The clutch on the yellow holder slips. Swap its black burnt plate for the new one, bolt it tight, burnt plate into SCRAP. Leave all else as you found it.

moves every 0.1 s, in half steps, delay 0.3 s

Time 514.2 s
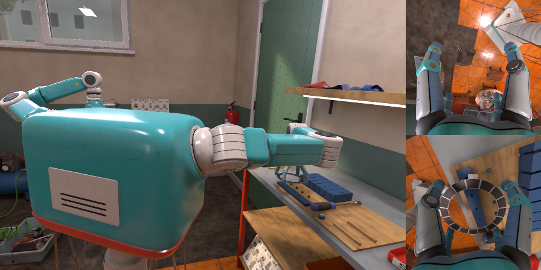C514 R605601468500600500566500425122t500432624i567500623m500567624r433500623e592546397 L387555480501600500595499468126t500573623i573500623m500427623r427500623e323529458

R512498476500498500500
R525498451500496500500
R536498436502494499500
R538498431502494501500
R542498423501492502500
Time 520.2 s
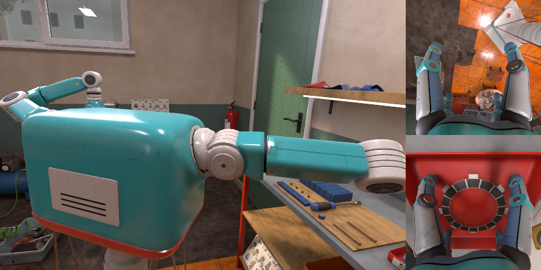C514 R664617359500600500588500452126t500422620i578500620m500578620r423500620e596541350 L387555480501600501595499468126t500573623i573500623m500427623r427500623e323529458

hold
R500482500
R500464500
R498452499
R493448498
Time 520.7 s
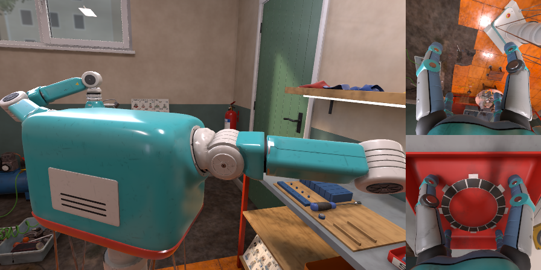C514 R664616359500600500588500452126t500422620i577500620m500578620r422500620e595540350 L387555480501600501595499468126t500573623i573500623m500427623r427500623e323529458

R483446499
R466448497
R445452497
R430454497501498502500
R420456496e457394502
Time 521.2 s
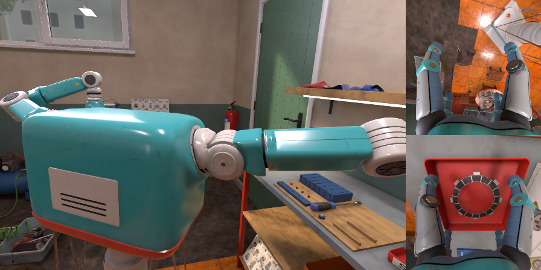C514 R658601359500600500588500452126t500422620i577500620m500578620r422500620e593524346 L387555480501600501595499468126t500573623i573500623m500427623r427500623e323529458

R415460495e450404500
R415460495
R418462497
R428464496
R441470496
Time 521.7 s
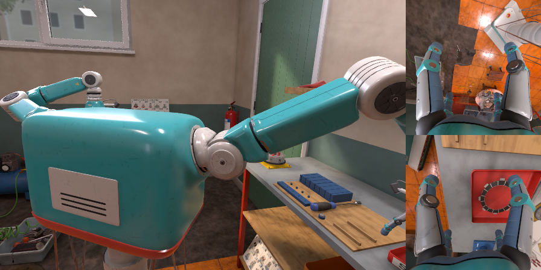C514 R638591358500600500588500453126t500422620i577500620m500578620r422500620e580496346 L387555480501600501595499468126t500573623i573500623m500427623r427500623e323529458

R466484499
hold
R500498500
hold
hold
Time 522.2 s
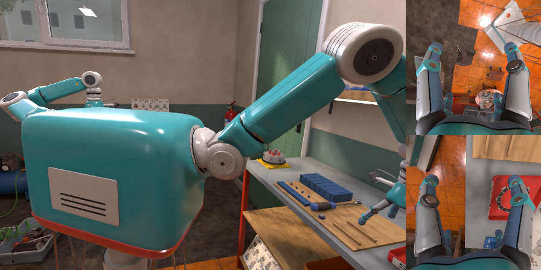C514 R625585358500600500588500453126t500422620i577500620m500578620r422500620e571486347 L387555480501600501595499468126t500573623i573500623m500427623r427500623e323529458

hold
hold
hold
hold
hold
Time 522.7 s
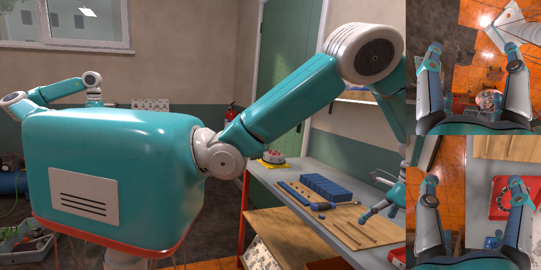C514 R626585358500600500588501453126t500422620i577500620m500578620r422500620e571486346 L387555480501600501595499468126t500573623i573500623m500427623r427500623e323529458

hold
hold
hold
hold
hold
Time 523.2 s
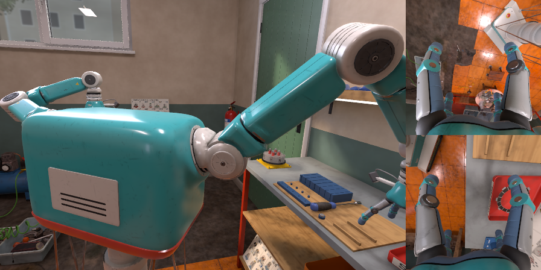C514 R626585358500600500588500453126t500422620i577500620m500578620r422500620e571486346 L387555480501600501595499468126t500573623i573500623m500427623r427500623e323529458

done
